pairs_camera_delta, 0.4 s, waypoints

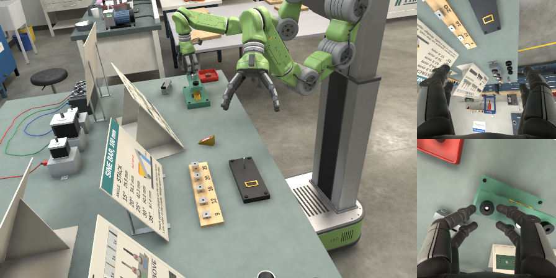R -98 -342 1682, 8 84 54, 52 43 -74, 35, tips 18 -26 146, 18 26 146, -18 26 147, -18 -26 146. L 121 -97 977, -7 99 -11, 97 5 -22, 126, tips 18 74 147, 18 -74 147, -18 -74 147, -18 74 147. Base. Camera 737, -8 -84 -54

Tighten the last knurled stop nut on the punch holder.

R: position x=+13 y=+3 z=-8 rotation rx=-4.6 ry=-45.5 rz=-29.2 grip=-1 thumb thumb_x=+0 thumb_y=+0 thumb_z=+1 index index_x=+0 index_y=+0 index_z=+1 middle middle_x=+0 middle_y=+0 middle_z=+0 ring ring_x=+0 ring_y=+1 ring_z=+0 | L: position x=+0 y=-1 z=+0
